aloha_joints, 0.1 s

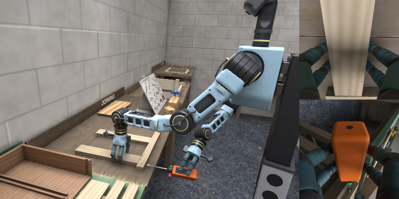R joints 16 5 -82 77 44 -21 -43, 230 227 791, 3 83 -55, -19 55 82, 34, tips 18 -24 129, 19 26 131, -19 26 130, -19 -24 130. L joints 31 10 -1 55 9 -86 103, 536 316 798, 0 1 -100, 31 -95 -1, 52, tips 19 32 130, 19 -36 131, -19 -36 131, -19 32 131. Torso joints 795. Base. Camera -29 952 1376, 52 -80 -31, -83 -55 4
[0.543, 0.178, -0.023, 0.960, 0.157, -1.504, 1.800, 0.46, 0.019, 0.032, 0.130, 0.019, -0.036, 0.131, -0.019, -0.036, 0.131, -0.019, 0.032, 0.131, 0.277, 0.095, -1.432, 1.345, 0.765, -0.359, -0.756, 0.31, 0.018, -0.024, 0.129, 0.019, 0.026, 0.131, -0.019, 0.026, 0.130, -0.019, -0.024, 0.130, 0.795, 0.000, 0.000, 0.000]

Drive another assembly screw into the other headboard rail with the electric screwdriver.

[0.525, 0.177, -0.019, 0.981, 0.160, -1.507, 1.804, 0.33, 0.019, -0.010, 0.110, 0.019, 0.025, 0.091, -0.019, 0.025, 0.090, -0.019, -0.026, 0.090, 0.290, 0.089, -1.435, 1.335, 0.783, -0.353, -0.760, 0.17, 0.018, 0.014, 0.106, 0.019, -0.029, 0.086, -0.019, -0.029, 0.086, -0.019, 0.028, 0.087, 0.795, 0.000, 0.000, 0.000]
